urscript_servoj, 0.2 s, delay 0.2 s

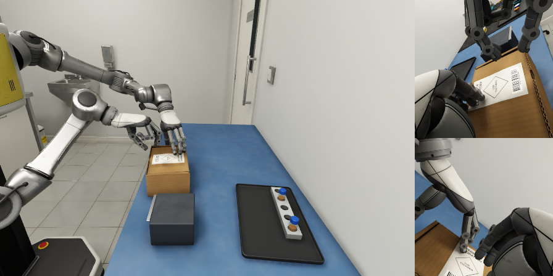R joints 27 13 -46 119 -15 -86 48, 597 -18 148, 37 5 -93, 92 13 38, 23, tips 15 31 134, 25 70 135, 7 70 135, -11 43 71. L joints 50 45 -56 104 65 -48 0, 658 72 93, 8 -12 -99, -46 88 -14, 104, tips 9 10 133, 25 -112 135, 6 -114 135, -11 -113 131. Torso joints 789. Base. Camera 750 -716 480, 6 91 -40, 100 -5 4
servoj([0.4690, 0.2249, -0.8111, 2.0763, -0.2661, -1.4970, 0.8382]) # right
rq_move(197) # right
set_thumb([0.015, 0.031, 0.134]) # right
set_index([0.025, 0.070, 0.135]) # right
set_middle([0.007, 0.070, 0.135]) # right
set_ring([-0.011, 0.043, 0.071]) # right
servoj([0.8733, 0.7805, -0.9857, 1.8133, 1.1372, -0.8336, -0.0004]) # left
rq_move(0) # left
set_thumb([0.009, 0.010, 0.133]) # left
set_index([0.025, -0.112, 0.135]) # left
set_middle([0.006, -0.114, 0.135]) # left
set_ring([-0.011, -0.113, 0.131]) # left
set_torso([0.789])
set_base([0.000, 0.000, 0.0000])

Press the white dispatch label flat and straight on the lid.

servoj([0.6774, 0.2205, -0.6964, 1.8881, 0.1116, -1.6726, 0.8222]) # right
set_thumb([0.015, 0.030, 0.134]) # right
set_ring([-0.011, 0.044, 0.071]) # right
servoj([0.8826, 0.7752, -0.9980, 1.7985, 1.1424, -0.8597, 0.0083]) # left
rq_move(29) # left
set_middle([0.005, -0.099, 0.138]) # left
set_base([0.000, 0.000, 0.0002])
